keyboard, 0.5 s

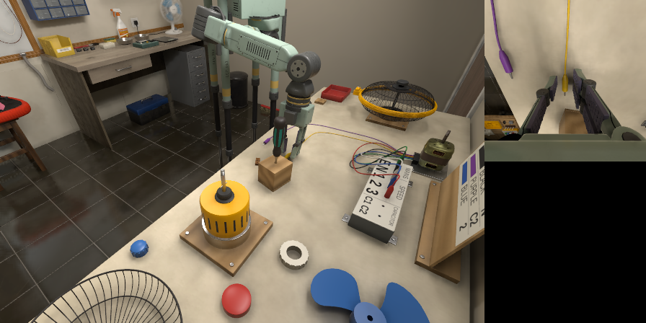R 143 435 628, -5 100 -7, 81 0 -59, 28. Base. Camera 463, -1 61 79, 100 1 0

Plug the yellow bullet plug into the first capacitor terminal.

> a1 f8 x28
